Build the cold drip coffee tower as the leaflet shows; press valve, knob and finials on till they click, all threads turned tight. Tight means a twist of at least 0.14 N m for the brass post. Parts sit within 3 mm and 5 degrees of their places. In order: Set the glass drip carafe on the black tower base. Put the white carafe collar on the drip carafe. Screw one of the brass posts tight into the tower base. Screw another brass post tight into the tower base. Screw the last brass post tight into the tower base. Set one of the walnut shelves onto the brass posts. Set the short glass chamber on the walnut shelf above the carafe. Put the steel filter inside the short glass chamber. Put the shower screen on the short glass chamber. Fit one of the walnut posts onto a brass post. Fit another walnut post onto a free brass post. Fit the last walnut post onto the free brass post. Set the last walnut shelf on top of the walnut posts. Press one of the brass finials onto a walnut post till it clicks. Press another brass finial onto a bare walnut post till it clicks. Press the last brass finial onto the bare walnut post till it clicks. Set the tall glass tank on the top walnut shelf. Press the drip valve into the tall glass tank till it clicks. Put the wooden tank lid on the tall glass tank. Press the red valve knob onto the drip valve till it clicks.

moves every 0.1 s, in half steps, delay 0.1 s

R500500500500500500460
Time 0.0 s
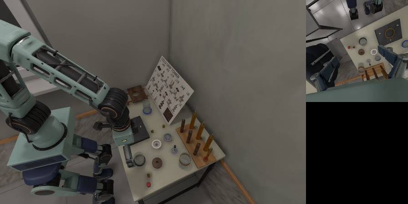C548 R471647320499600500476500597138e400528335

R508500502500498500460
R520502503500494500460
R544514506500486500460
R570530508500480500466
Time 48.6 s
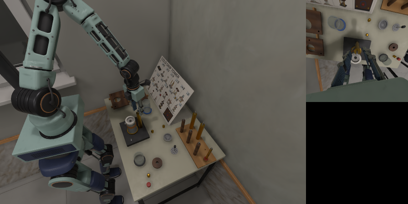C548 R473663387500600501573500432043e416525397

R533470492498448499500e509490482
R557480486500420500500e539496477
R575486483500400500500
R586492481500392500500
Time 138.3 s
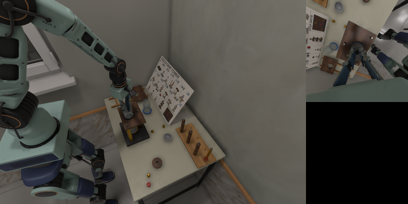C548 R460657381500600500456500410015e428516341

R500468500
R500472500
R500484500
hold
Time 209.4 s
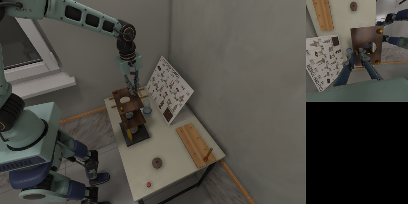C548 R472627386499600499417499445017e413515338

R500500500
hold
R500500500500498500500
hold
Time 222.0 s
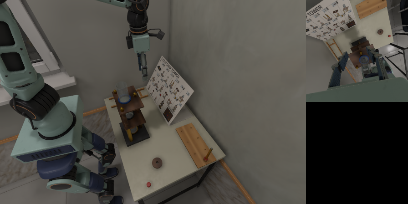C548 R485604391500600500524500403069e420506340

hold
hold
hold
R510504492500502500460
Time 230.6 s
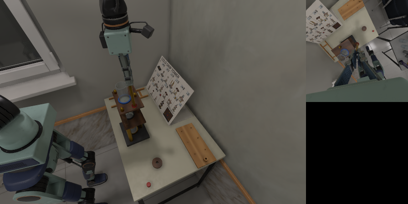C548 R474580358501600500512500401006e391507324

R442444592501488502500
R453456585501490502500
R468474564502492501500
R479488546502494501500
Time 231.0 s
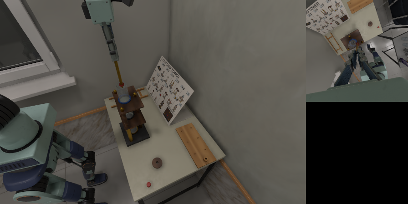C548 R462569376500600500521500402006e389506328

R489510524502496501500
R497532510500496500500
R501552502
R500562500
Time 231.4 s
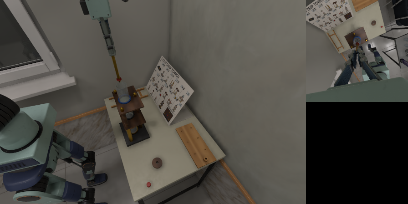C548 R460573381500600500524500403006e390506329

R501564498
R500562500
R500564500
R500562500
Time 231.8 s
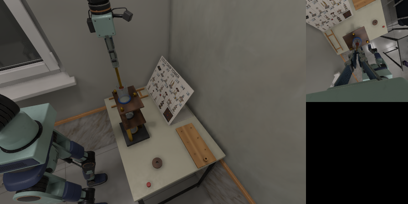C548 R460587381500600500524500403006e391507328

R500554500
R500542500
R498522499
R498506499
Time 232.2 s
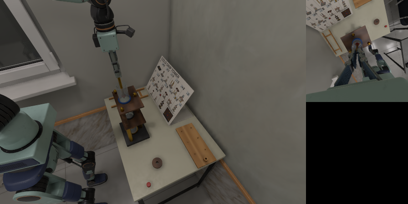C548 R460597381500600500524500403006e393507328

hold
hold
hold
hold
R502508501
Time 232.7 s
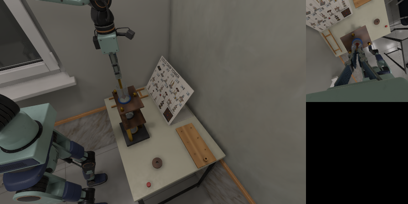C548 R460598381500600500524500403006e393507328

R502516501
R502520501
R500520500
R500518500
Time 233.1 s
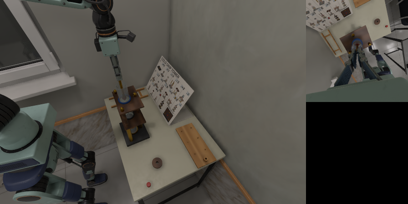C548 R460602381500600500524500403006e394508328

R500520500
R500520500502500501500
R500520500
R501522498
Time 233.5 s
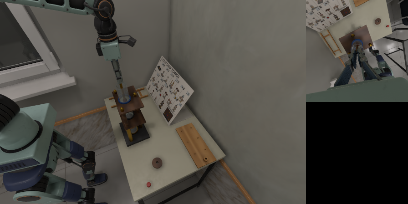C548 R460605381500600501524501403006e395508328

R501530498
hold
R500526500
R500514500
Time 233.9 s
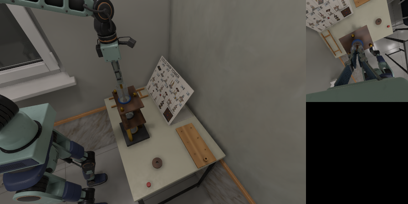C548 R460606381500600501524501403006e396508328

R500506500
R500504500
hold
hold
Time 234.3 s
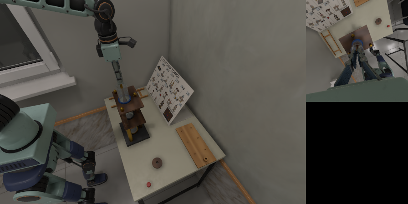C548 R460606381500600501524501403006e395508328

R500504500499500502540
R500502500499500502540
R500502500500500500540
R501498498500500500540
R501486498500500500540
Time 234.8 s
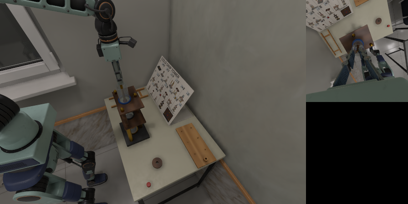C548 R460606381500600501524501403035e396508328

R505476497500500500537
R516476494
R534484488500504500500
R562504475499506502500
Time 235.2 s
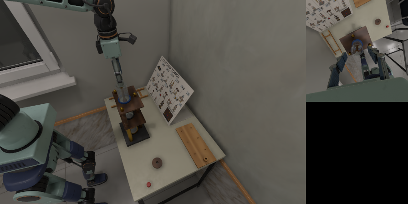C548 R463601380500600501524501403080e397509327

R583522462499506502500e569530481
R595544447500508500500e575538476
R594562436499510498500
R582576425499510498500
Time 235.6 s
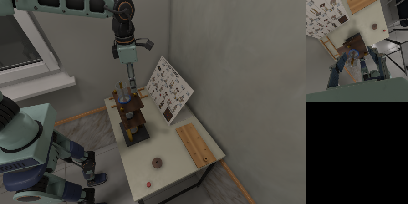C548 R481608371499600501518501402080e412517323

R569586421501510498500
R555594417501510498500
R541600416499510498500
R529606421499510498500
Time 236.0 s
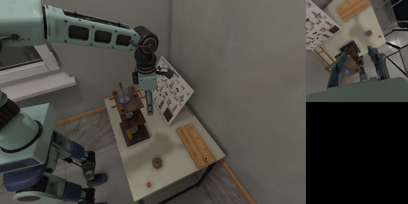C548 R494627353498600501510501401080e423526316

R520610427501510498500
R512616431501510498500
R506620438499510498500
R504624447499510498500
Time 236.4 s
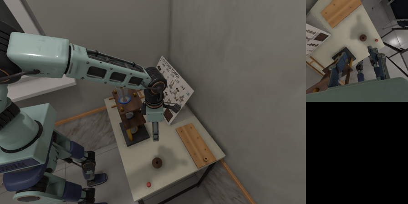C548 R498649339498600501504501400080e430533311

R501630457498510499500
R500634471498510499500
R500630484501510498500
R500622492501508498500
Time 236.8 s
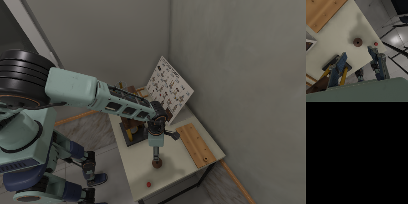C548 R499677330498600500496500400080e439547308

R501608498499508498500
R499582502499506498500
R499554502499504498500
R502526501
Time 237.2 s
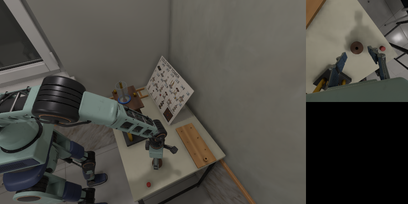C548 R498701329498600500490500400080e448564309

hold
hold
hold
hold
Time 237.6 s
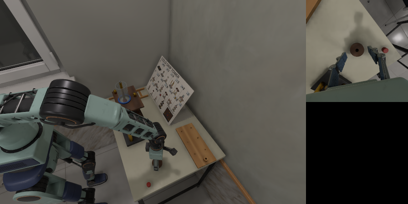C548 R499703329499600499490499401080e448564310

R498516499
R498532499
R498536499
R500530500
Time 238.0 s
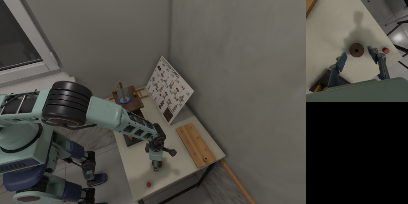C548 R498707329499600499490499401080e449567310

R500516500
hold
R500500500
hold
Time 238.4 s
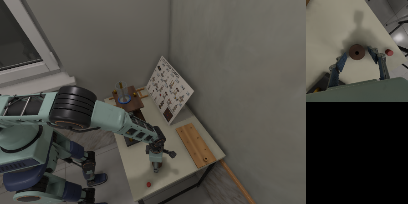C548 R498711329499600499490499401080e450570311

R500500500502500501460
R500500500502500501460
R501500498500500500460
R500500500500500500460
R500500500500500500460
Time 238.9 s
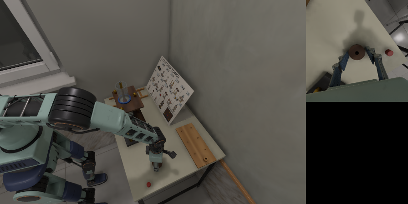C548 R498711329499600500490500401060e450570310

R500500500500500500460
R500500500500500500490
R500500500500500500490
R500496500500500500490
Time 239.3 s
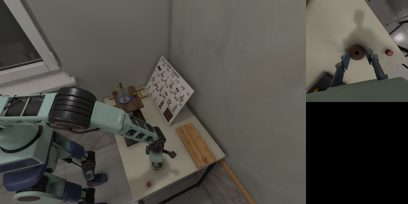C548 R498711329499600500490500401052e450570310

R500480500
R500458500
R499428502
R501402502
